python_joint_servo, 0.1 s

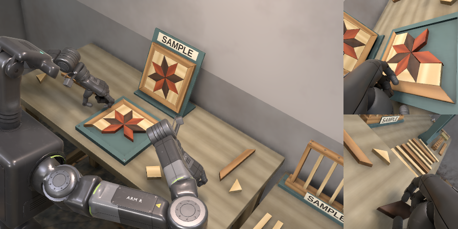R joints 123 72 -108 129 -113 110 -54, 413 -385 52, 4 1 -100, 27 -96 0, 17, tips 17 24 107, 17 68 108, 6 45 63, -10 43 57, -22 42 52. L joints 85 47 -65 120 77 -71 20, 459 85 48, -4 -3 -100, -63 78 0, 25, tips 16 -19 106, 16 -75 108, 6 -43 74, -9 -40 66, -21 -39 59. Torso joints 166. Base. Camera -311 -770 1074, 62 41 -67, 63 -77 10
right.servo_j([2.146, 1.257, -1.883, 2.253, -1.979, 1.920, -0.939])
right.gripper.move(0.017)
right.move_thumb(0.017, 0.024, 0.107)
right.move_index(0.017, 0.068, 0.108)
right.move_middle(0.006, 0.045, 0.063)
right.move_ring(-0.010, 0.043, 0.057)
right.move_little(-0.022, 0.042, 0.052)
left.servo_j([1.485, 0.815, -1.141, 2.091, 1.346, -1.232, 0.355])
left.gripper.move(0.025)
left.move_thumb(0.016, -0.019, 0.106)
left.move_index(0.016, -0.075, 0.108)
left.move_middle(0.006, -0.043, 0.074)
left.move_ring(-0.009, -0.040, 0.066)
left.move_little(-0.021, -0.039, 0.059)
torso.move(0.166)
base.move(0.000, 0.000, 0.000)

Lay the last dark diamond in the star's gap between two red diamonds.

right.servo_j([2.123, 1.138, -1.850, 2.256, -1.894, 1.969, -0.791])
right.gripper.move(0.002)
right.move_thumb(0.017, 0.033, 0.104)
right.move_index(0.018, 0.060, 0.105)
right.move_little(-0.021, 0.041, 0.052)
left.servo_j([1.454, 0.936, -1.100, 2.095, 1.441, -1.208, 0.211])
left.move_middle(0.007, -0.043, 0.075)
left.move_ring(-0.010, -0.040, 0.066)
left.move_little(-0.021, -0.039, 0.060)
